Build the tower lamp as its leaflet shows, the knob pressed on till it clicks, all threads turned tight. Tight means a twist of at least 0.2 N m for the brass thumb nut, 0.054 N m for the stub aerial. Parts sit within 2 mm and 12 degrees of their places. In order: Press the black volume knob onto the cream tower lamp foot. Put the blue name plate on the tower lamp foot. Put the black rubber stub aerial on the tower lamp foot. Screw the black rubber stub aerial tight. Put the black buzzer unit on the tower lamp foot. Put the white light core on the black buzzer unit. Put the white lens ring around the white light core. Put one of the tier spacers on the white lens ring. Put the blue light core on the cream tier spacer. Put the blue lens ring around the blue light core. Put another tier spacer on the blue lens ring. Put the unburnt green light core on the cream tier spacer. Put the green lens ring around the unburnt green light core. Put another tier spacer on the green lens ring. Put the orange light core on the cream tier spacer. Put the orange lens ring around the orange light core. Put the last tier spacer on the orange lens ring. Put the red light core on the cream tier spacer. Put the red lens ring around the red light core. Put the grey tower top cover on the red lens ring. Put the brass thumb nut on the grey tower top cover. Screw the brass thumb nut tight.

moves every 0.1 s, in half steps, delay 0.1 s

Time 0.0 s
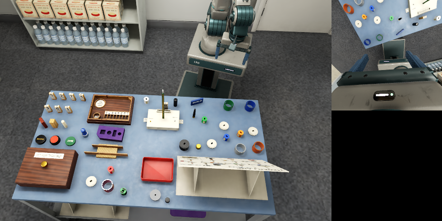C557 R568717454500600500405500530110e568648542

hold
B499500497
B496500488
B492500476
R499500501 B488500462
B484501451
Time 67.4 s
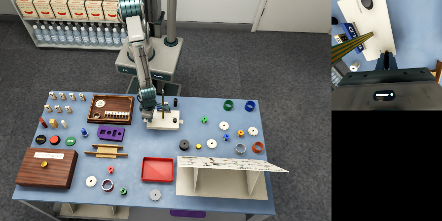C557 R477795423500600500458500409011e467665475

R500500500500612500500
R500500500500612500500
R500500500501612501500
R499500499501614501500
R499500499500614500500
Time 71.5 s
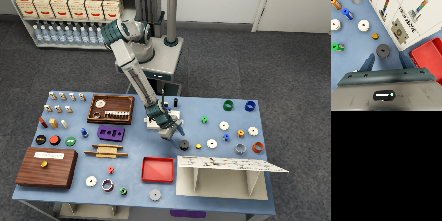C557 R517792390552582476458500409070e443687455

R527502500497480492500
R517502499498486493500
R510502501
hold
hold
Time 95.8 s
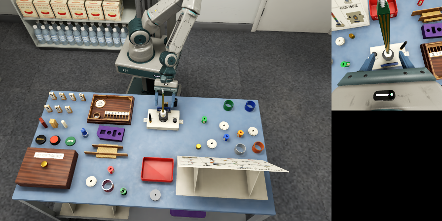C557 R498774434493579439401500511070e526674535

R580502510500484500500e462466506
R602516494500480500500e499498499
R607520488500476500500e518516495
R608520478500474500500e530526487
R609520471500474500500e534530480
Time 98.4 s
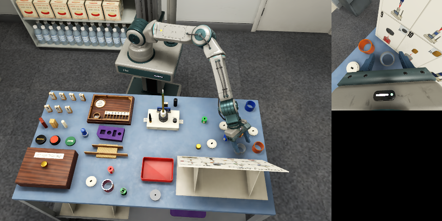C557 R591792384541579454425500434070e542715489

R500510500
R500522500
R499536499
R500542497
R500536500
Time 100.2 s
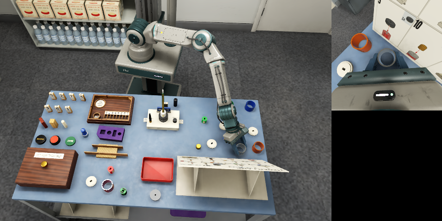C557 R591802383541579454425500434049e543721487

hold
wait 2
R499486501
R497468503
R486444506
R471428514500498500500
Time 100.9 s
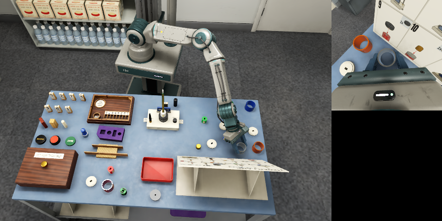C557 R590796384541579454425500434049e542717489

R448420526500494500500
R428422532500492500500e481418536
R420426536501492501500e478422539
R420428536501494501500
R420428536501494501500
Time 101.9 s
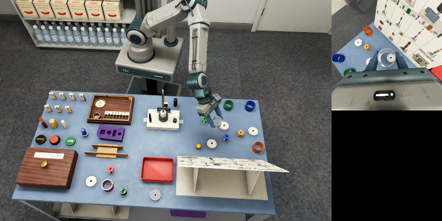C557 R552759401546579459434500425049e525677506

R413436540503492500500
R413438540501492501500
R412442539500492500500
R409442539500492500500e420442530
R407444541500492500500e413444532
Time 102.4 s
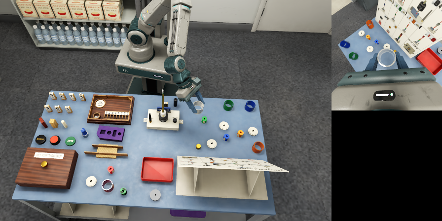C557 R530743412549578462439500421049e507661514

R407444541501492501500e406448534
R409448542501492501500e391452534
R407448541501492501500e387460539
R409454539500494500500e413474540
R417460536500494500500e464488537
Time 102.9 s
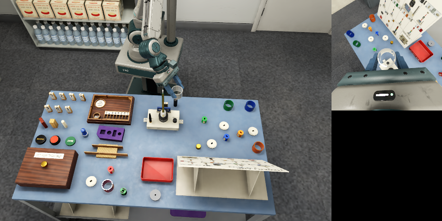C557 R506730422551578465444500417049e481650524

R434476529501494501500
R452496521
R471526512500498500500
R488548505
R494562500
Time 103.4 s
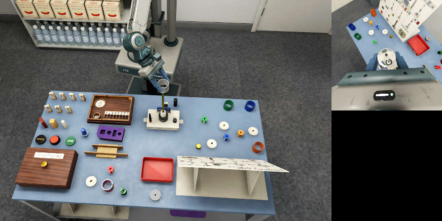C557 R496732427553578467447500415049e476649526

R497564500500500503500
R499566501e353502457
R500576500e339518437
R501594499499500499500e365532417
R501604499
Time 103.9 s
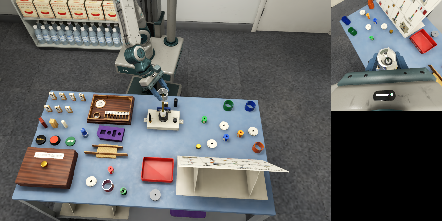C557 R495752427552579467447500415049e441651512

R501606501
R499604501
R500598500
R500584500
R499566501
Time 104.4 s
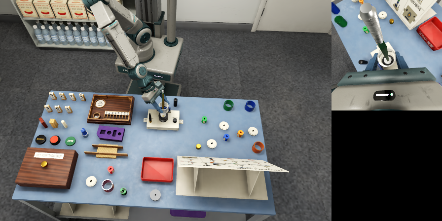C557 R496778427552579467447500415049e423666488

R499544501
R500526500
R500512500
hold
R500502500
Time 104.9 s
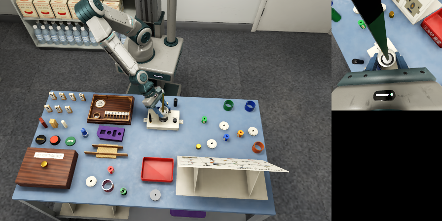C557 R496785427552579467446500416049e419672482

R500500500
hold
hold
hold
R493506505495498490500
R488510505489498482500
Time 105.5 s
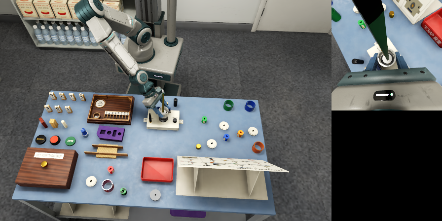C557 R496785428554578466447500415049e416675481

R487508502489500482500
R497506500
R507504498500500500500
R507502495503500503500
R505502497505500507500
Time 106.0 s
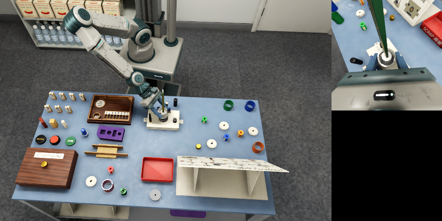C557 R495787427559572463447500415049e405684480

R504504498506500511500
R503506500508500512500
R500504500506500511500
hold
hold
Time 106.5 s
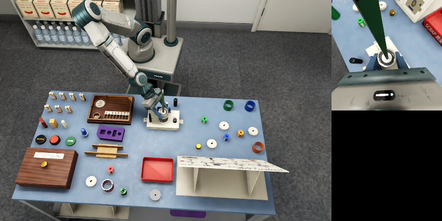C557 R495788427552579467447500415049e417675479

hold
hold
R500502500500500500510
R500502500500500500507
R500500500
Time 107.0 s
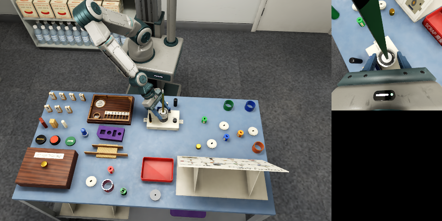C557 R495788427552579467447500415056e417676479

hold
R500498500
R500488500
R500470500
R499442501
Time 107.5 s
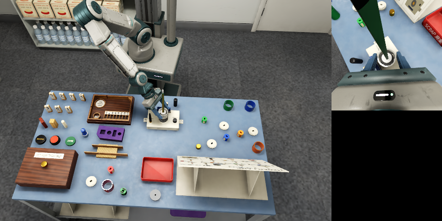C557 R495785427552579467447500415056e418673482

R500418500
R500400500e571420595
R500390500e581424605
R501386499500500500500e585434606
R499388499
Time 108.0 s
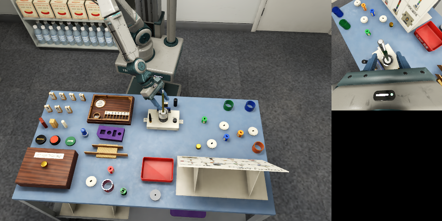C557 R495760427552579467447500415056e436654505

R500406497
R500422500
R500432500501500499514
R503438497501502499500e653492545
R511448494500502500500e632504529
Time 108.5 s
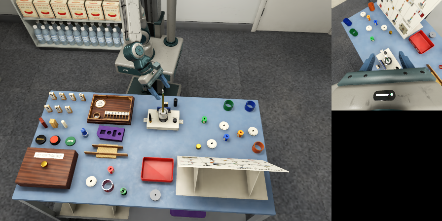C557 R495739427552579467446500416070e466648522

R522472487499506499500e564506512
R530502481499512499500e508502494
R542528474500516500500e520504480
R551538470500520500500e565514475
R556548467500522500500e593524473
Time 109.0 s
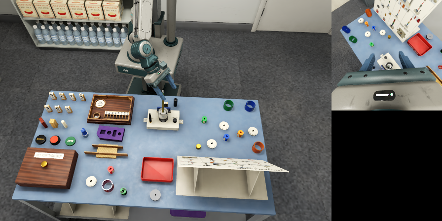C557 R504740422548579462437500422070e480650521

R565558464500524500500
R569564459500526500500
R574568456499528501500
R576570458497528500500
R573570460499530499500
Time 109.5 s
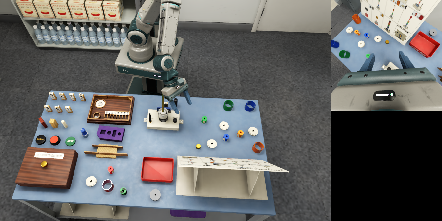C557 R522757411538579452421500438070e507662513

R571570459499530499500
R571572459497528500500
R570574461499528501500
R570574461500528500500e571576480
R569572462499528499500e561576480
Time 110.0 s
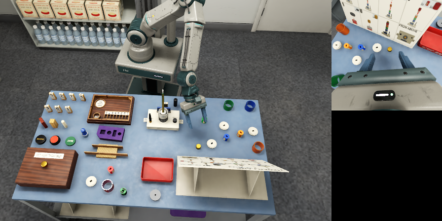C557 R540776401524579444408500461070e529681507

R566570462497526500500
R563566465497524500500
R555554471497520500500
R541542478499516499500
R527526484499512499500
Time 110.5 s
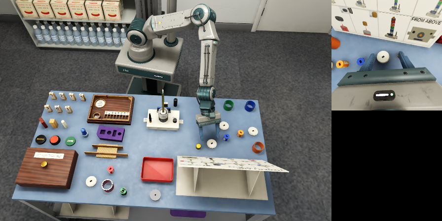C557 R554793393512579440402500480070e542701504

R516514491
R508504497
hold
hold
hold
hold
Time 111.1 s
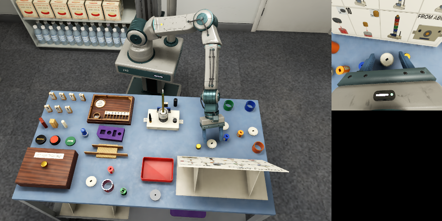C557 R556795392511579439402500483070e544705504

R500510500
R501522501500502500500
R501536501
R504542501
R500536500
R500524500
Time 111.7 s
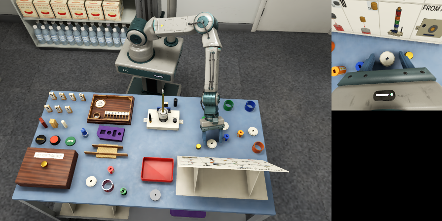C557 R557802392510579439401500483070e545709502

R500510500
R500506500
hold
hold
hold
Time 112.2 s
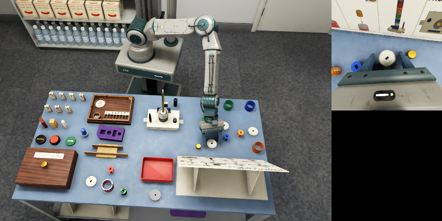C557 R557805392511579439401500483070e545710501

R500500500500500500460
R500500500500500500460
R500500500500500500460
R499500501500500500490
R499500501500500500490
R500500500500500500490
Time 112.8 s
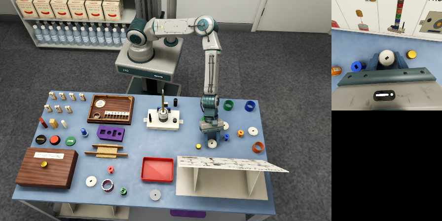C557 R557805392510579439401500483049e545710501

hold
hold
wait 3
R500486500
R499470501
R490444505500504500500
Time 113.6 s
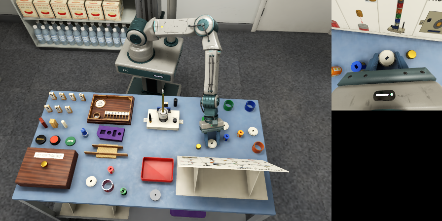C557 R557803392510579439401500483049e545709502

R479426511500508500500
R464414519500514500500
R449412527500520500500
R441412530499526501500
R439412532499526501500
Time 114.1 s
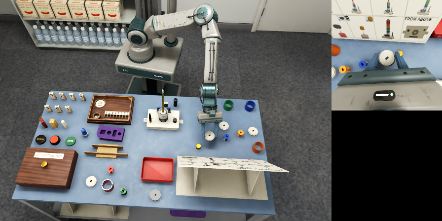C557 R548784396504579439400501494049e544700515

R441412530501526501500
R441412530500526500500
R439412532500526500500
R439412532499526501500
R438412530500526500500
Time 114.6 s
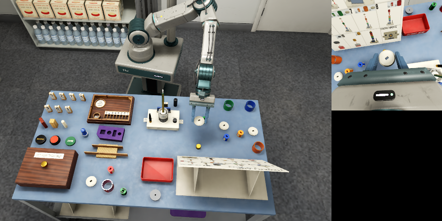C557 R533761405490579439401501517049e544696528

R438416533501526501500
R434418535501526501500
R431422535499528501500
R426430538499528501500e500502524
R422438543500528500500e504508520
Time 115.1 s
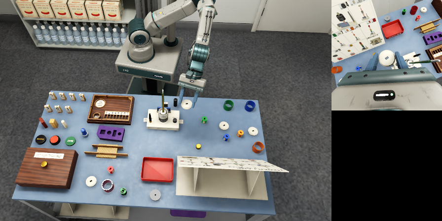C557 R516740414476579443408501539049e542693535

R418452544501526501500e511520512
R419464543501524501500e516528503
R431478535501520501500e518532498
R445486529500516500500e513522498
R461494519499512501500e506512500
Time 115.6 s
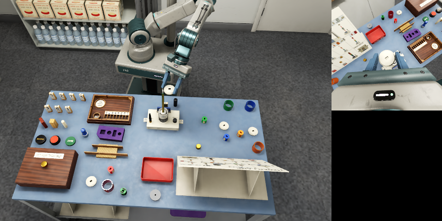C557 R497730424465579450418500557049e545698537

R477498514e501504501
R489500506500504500500
R495500503
hold
hold
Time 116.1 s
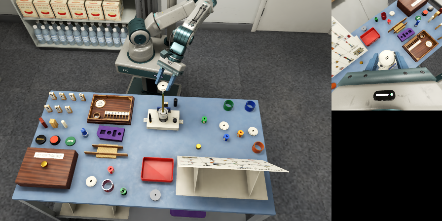C557 R493730427463579451421500561049e545699537

hold
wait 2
R499510499e505512497
R499520499e511522494
R500524500
R499522501
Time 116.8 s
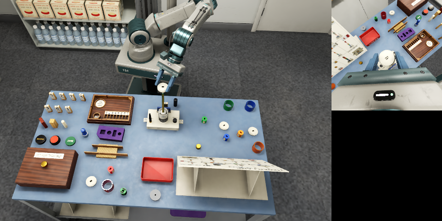C557 R493733427463579451421500561049e547702536

R499524501
R500526500
R500530500
R500536500
R500544500
